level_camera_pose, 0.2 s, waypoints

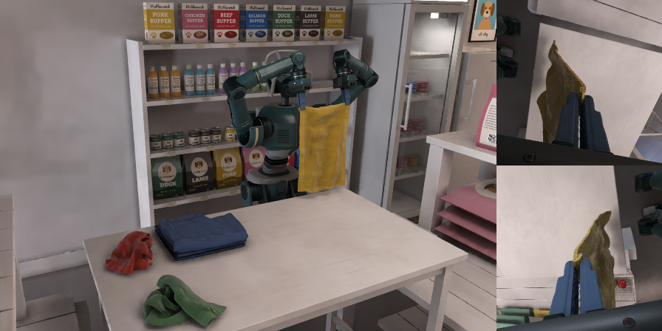R 238 386 1901, 12 96 -24, -43 26 86, 4. L 452 383 2005, 13 96 -24, 44 -27 -86, 4. Base. Camera 1723, 0 33 95, 100 -1 0
R559596725512596476457526586004 L613596751513596476544473414004 B500500500

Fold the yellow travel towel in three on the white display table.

R555598733509598482456520588000 L609597759509598482545480413000
